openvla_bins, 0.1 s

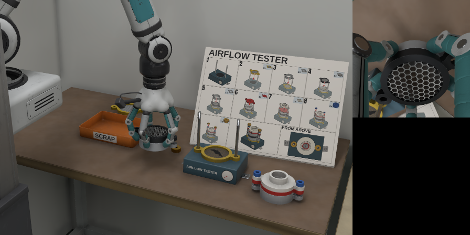R -62 54 1371, -3 92 40, 40 -36 85, 80, tips 0 -40 146, 42 -13 146, 31 43 146, -30 43 146, -42 -13 146. Camera 690, 2 -91 -40

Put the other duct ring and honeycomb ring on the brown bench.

128 133 130 128 128 128 105 128 128 128 129 129 129 128 128 128 128 128 128 128 128 128
